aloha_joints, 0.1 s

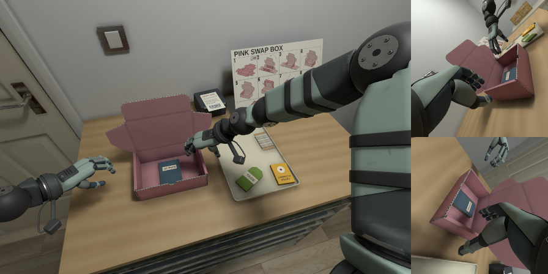R joints 133 20 15 109 -13 -8 -79, 506 -107 113, 18 -2 -98, 32 95 3, 81, tips 13 -9 104, 17 88 105, 3 88 105, -11 88 102. L joints 119 72 37 119 -1 -10 -98, 479 179 138, 28 -41 -87, -51 71 -49, 28, tips 12 -19 105, 18 -60 105, 3 -60 105, -10 -60 102. Torso joints 767. Base. Head -14 49. Camera 130 -18 638, 64 -16 -75, -25 -97 0
[2.084, 1.252, 0.649, 2.073, -0.025, -0.176, -1.712, 0.35, 0.012, -0.019, 0.105, 0.018, -0.060, 0.105, 0.003, -0.060, 0.105, -0.010, -0.060, 0.102, 2.323, 0.343, 0.253, 1.910, -0.221, -0.133, -1.379, 1.00, 0.013, -0.009, 0.104, 0.017, 0.088, 0.105, 0.003, 0.088, 0.105, -0.011, 0.088, 0.102, 0.767, 0.000, 0.000, 0.000, -0.250, 0.850]

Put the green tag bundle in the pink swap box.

[2.084, 1.251, 0.649, 2.073, -0.025, -0.176, -1.712, 0.35, 0.012, -0.019, 0.104, 0.018, -0.059, 0.105, 0.003, -0.060, 0.105, -0.010, -0.060, 0.102, 2.364, 0.410, 0.201, 1.965, -0.189, -0.081, -1.305, 1.00, 0.013, -0.009, 0.104, 0.017, 0.088, 0.105, 0.003, 0.088, 0.105, -0.011, 0.088, 0.102, 0.767, 0.000, 0.000, 0.000, -0.249, 0.850]
